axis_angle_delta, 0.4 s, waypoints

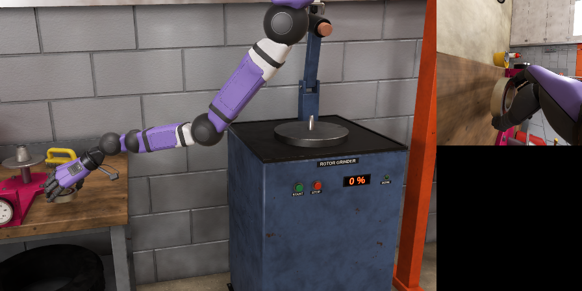R 652 -275 813, 44 -52 -73, 77 64 0, 81, tips 18 -2 123, 22 96 121, 4 91 123, -12 89 119, -28 89 104. Base. Camera 395 1046 1338, -19 -94 -29, -98 20 -3

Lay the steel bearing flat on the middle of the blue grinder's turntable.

position: 0.1 0.0 3.5; rotation: -0.56 -0.82 -0.09 0.4; gripper: 6.7; thumb: -0.2 4.1 -0.5; index: -0.1 -2.5 0.2; middle: 0.0 -1.4 -0.1; ring: 0.0 0.1 0.0; little: 0.0 0.0 0.0
base: 0.0 -0.1 0.0
